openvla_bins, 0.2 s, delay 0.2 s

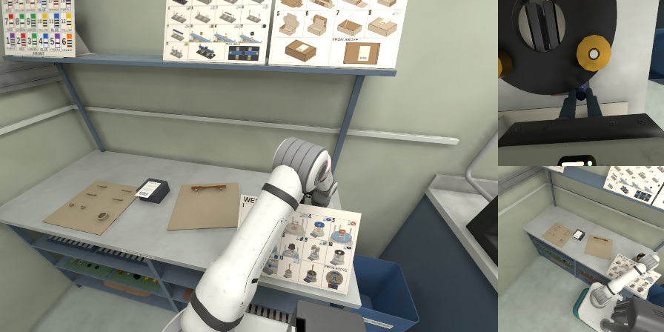R 289 245 871, 2 77 64, 97 13 -18, 17. Base. Head -77 36. Camera 780, 0 -81 -59

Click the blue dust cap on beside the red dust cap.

128 128 128 128 128 128 20 128 128 128 128 128
